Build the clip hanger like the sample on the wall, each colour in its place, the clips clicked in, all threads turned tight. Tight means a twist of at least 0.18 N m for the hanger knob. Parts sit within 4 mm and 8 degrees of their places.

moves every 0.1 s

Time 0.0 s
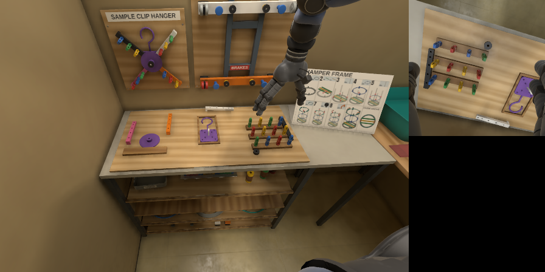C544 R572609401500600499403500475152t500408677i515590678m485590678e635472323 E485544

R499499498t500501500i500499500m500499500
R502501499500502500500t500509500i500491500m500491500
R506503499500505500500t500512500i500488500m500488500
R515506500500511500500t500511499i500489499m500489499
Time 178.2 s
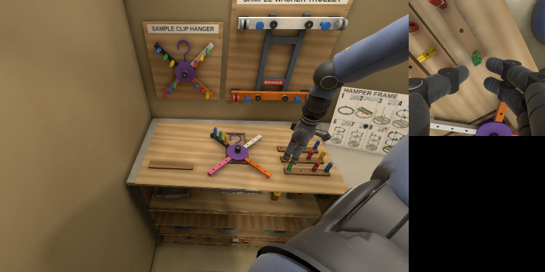C542 R593653386499600498435498424021t500477677i515521679m485521678e641481329 E468541

hold
R499499499
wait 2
R500504499
R500510499
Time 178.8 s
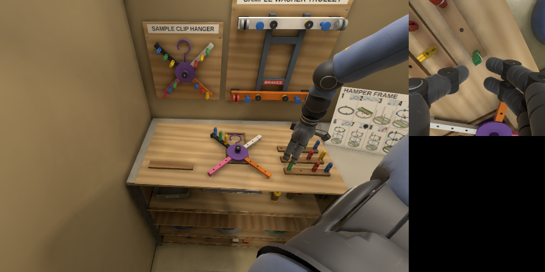C542 R593653386499600498435498424021t500477677i515521679m485521678e641482329 E468541

R500518499
R501523499500500500500t500503500i500496500m500497500
R501522499t500505500i500494500m500495500
R500516498t500505500i500494500m500494500
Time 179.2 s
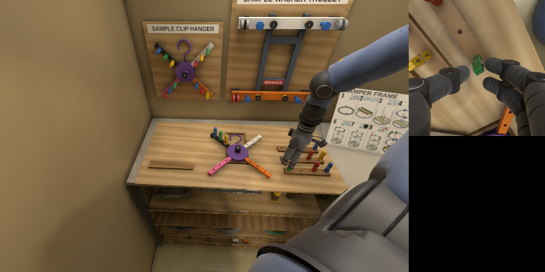C542 R594661386499600498435498424018t500479677i515520679m485520678e643490334 E468541

R499508498t500505500i500494500m500494500
R499502498t500505500i500494500m500494500
Rt500505500i500494500m500494500
Rt500501500i500498499m500494500
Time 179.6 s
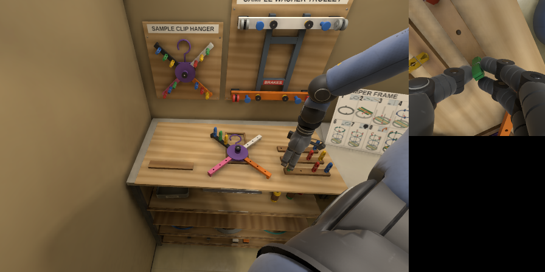C542 R594664386499600498435498424005t500485677i515513679m485512678e643492335 E468541

R500496499t500504498i500495498m500497499
R499492499t500517492i500485493m500489494
R497486499t500528485i500476489m500481490
R494481499500499500500t500531481i500471485m500479488
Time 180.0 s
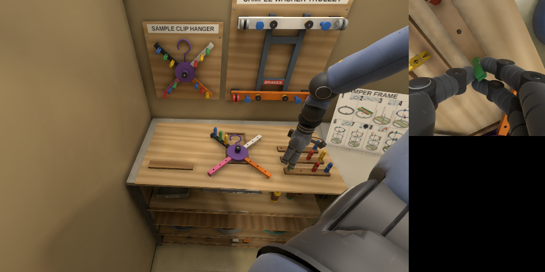C542 R593662386499600498435498424000t500488676i515513679m485504675e643489333 E468541

R487478501499496500500t500528483i500469484m500485491e493499508
R479478503498493500500t500527484m500486492e491501513
R468482505498491500500i500468484e488508522
R459488506498489500500m500487493
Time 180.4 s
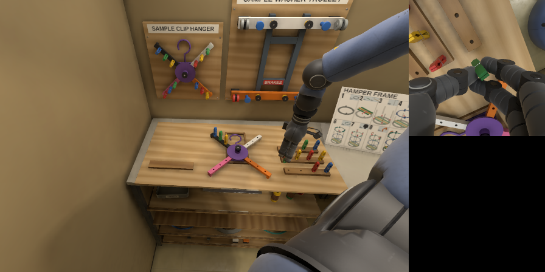C542 R585652388500600496442497419000t500491674i515514679m485499673e638484335 E468541

R456494507497487501500e491528534
R456498506497487501500e490531536
R458500506498488501500e490535536
R459500505498489500500e492539535
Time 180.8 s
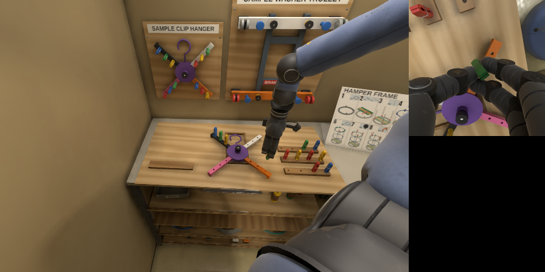C542 R569651391500600492456493410000t500491674i515514679m485499673e634492347 E468541

R462499504498489500500e484529534
R462499505498489500500
R459499506498489500500t500526486i500467483
R456500506498488500500
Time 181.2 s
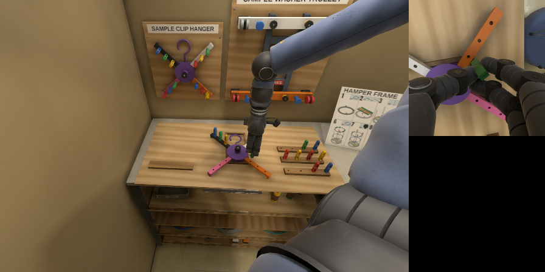C542 R549651395503599489474490404000t500491674i515514679m485499673e622495360 E468541

R454500506498487500500
R452500506498487500500
R456501505498488500500
R464501504498490501500
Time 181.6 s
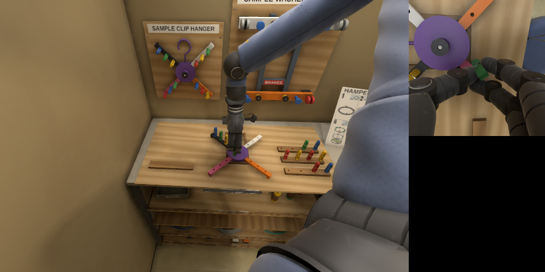C542 R531651398507599486493487401000t500491675i515514679m485499673e599490371 E468541

R475501503498493501500
R485501501499495501500
R492500500
hold
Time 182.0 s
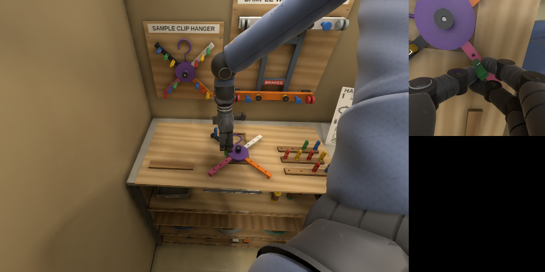C542 R523652399507599485501485401000t500491675i515514679m485499673e590489375 E468541

hold
R499500498
hold
Ri500466482
R501503499500500499500
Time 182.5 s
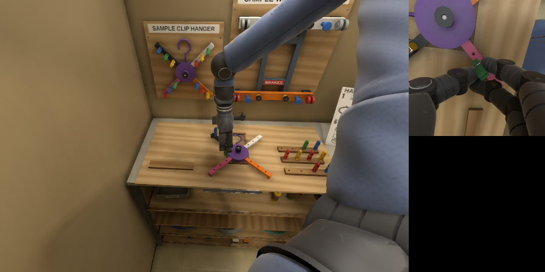C542 R523652399507599485501485401000t500491675i515514679m485499673e590489375 E468541

R502508499
R503514499500500499500
R503518498500500499500
R501518498
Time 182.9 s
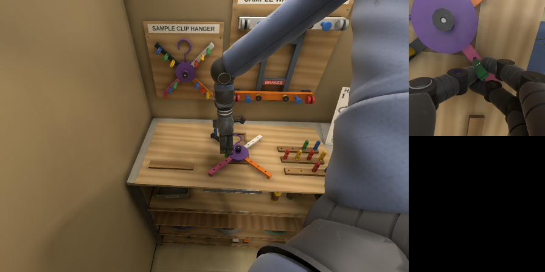C542 R524657399508598485500485401000t500491675i515514679m485499673e588492377 E468541

R500517498500500499500
R499515498
R499513498
R499512498
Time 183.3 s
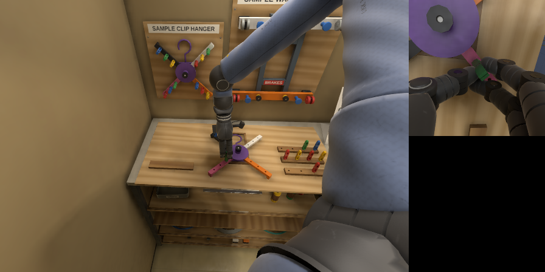C542 R524663400510598484500484401000t500491674i515514679m485499673e585495380 E468541

R500514498t500528483i500470485
hold
R500513498
hold
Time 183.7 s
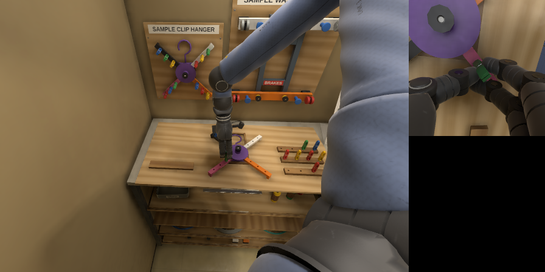C542 R524664401510598484500484401000t500493673i515516678m485500673e583496382 E468541

hold
R500507497
R500503496
R499499496
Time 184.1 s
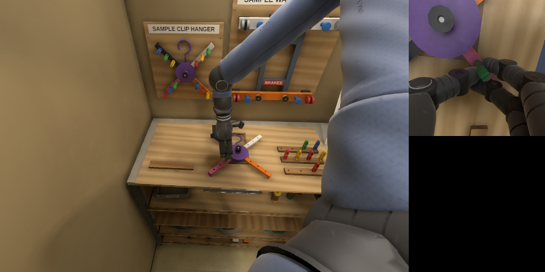C542 R524663400510598484500484401000t500493673i515516678m485500673e584496381 E468541

R499496497
R499496497
hold
hold
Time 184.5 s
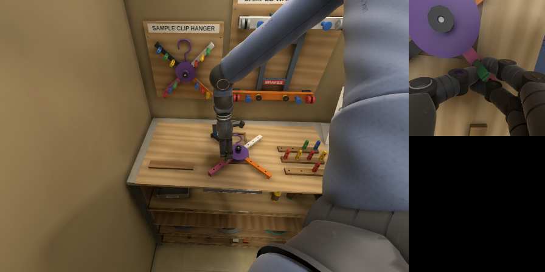C542 R524663399509598484500484401000t500492674i515515679m485500673e585495379 E468541

hold
R499501498t500521489i500476490m500489495
R499503498t500507497i500492497m500496498
Rt500499500i500501500m500501500
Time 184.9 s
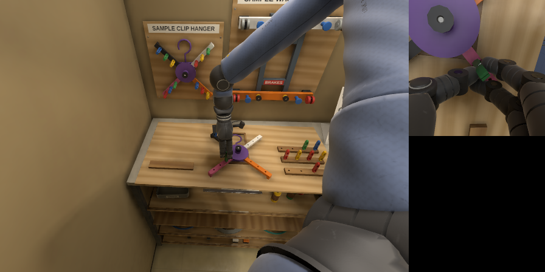C542 R524663399509598484500484401000t500491674i515515679m485500674e585495380 E468541

Rt500498500i500502500m500502500
R500501497t500497500i500503500m500503500
R500500496t500496499i500504499m500504500
R500496497t500487501i500508499m500516503
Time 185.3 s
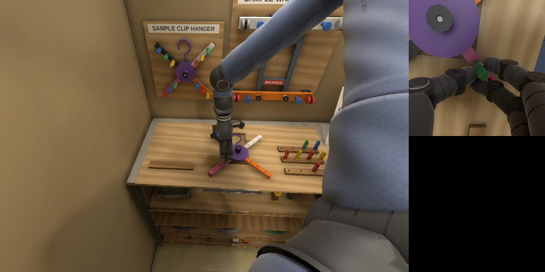C542 R524663399509598484500484401000t500488674i515519679m485503673e585495380 E468541

R500491498t500484502i500505499m500517504
R502483498500501500500t500489502m500515503
R505477497t500497502m500509502
R514475496500503500500t500501501
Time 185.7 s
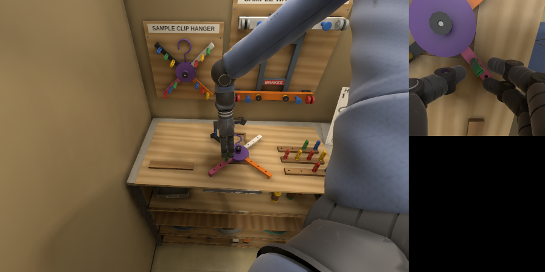C542 R526657398509598484500484401025t500474676i515524678m485520677e589491376 E468541

R524476495501505500500t500502501i500497500m500501501
R535482494501506501500t500502499i500497499m500499500
R544489493502508501500t500508497i500493498m500493498
R548495492502509500500t500504499i500498499m500498499
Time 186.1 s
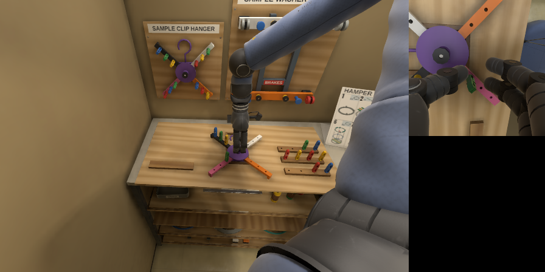C542 R540649397506599486491486401019t500478676i515520677m485520677e608490366 E468541

R549498492502509500500t500507498i500495499m500496499
R547500492502509500500t500497502i500502501m500503501
R546500492502508499500e522498480
R546500492501508499500e497472483
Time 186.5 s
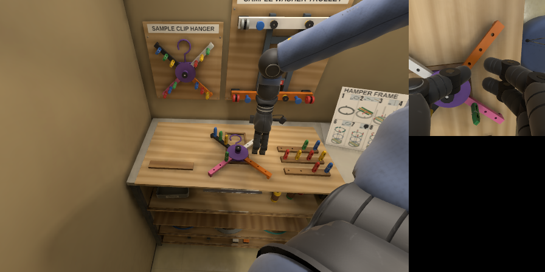C542 R559649394502599488478489403017t500479676i515519678m485520677e627492352 E468541

R550498492502509499500e485459483
R556498491503510499500e498472480
R560498491503511500500e516492477
R561500491503511500500e524503477
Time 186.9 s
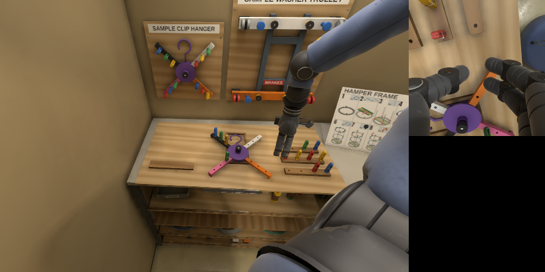C542 R584648390501600491463492407020t500478677i515520678m485521678e630476339 E468541

R561500491503511500500e521505480
R558500491502511499500e517504483
R557499490502511499500e515505486
R556500490502510499500e514506488
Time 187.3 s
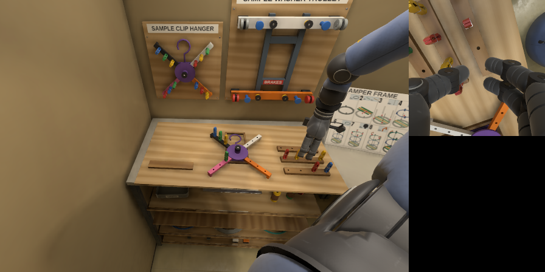C542 R605648388499600494450494413020t500478677i515520678m485521678e636472324 E468541

R554501491503510499500e513509493
R548505492502509499500
R539506494502507498500
R528507495501505499500
